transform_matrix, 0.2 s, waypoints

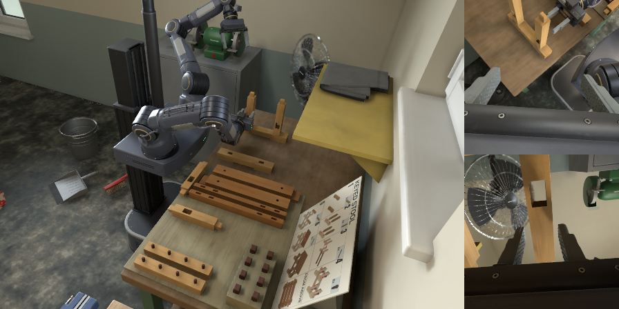R 345 194 136, 0 100 0, -100 0 1, 44. L 193 386 376, 43 -44 -79, -71 -71 0, 110. Base. Camera 733 -1076 928, -26 74 -62, 92 38 5
right matrix: -0.009 -1.000 -0.004 0.345 -0.001 -0.004 1.000 0.194 -1.000 0.009 -0.001 0.136; gripper: 0.044
left matrix: 0.556 -0.708 0.434 0.193 -0.558 -0.706 -0.436 0.386 0.615 0.000 -0.788 0.376; gripper: 0.110
base: 0.000 0.000 0.000

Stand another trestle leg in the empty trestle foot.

right matrix: -0.086 -0.995 0.041 0.352 -0.060 0.046 0.997 0.152 -0.994 0.083 -0.064 0.141; gripper: 0.047
left matrix: 0.556 -0.708 0.434 0.193 -0.559 -0.706 -0.435 0.386 0.615 -0.001 -0.789 0.377
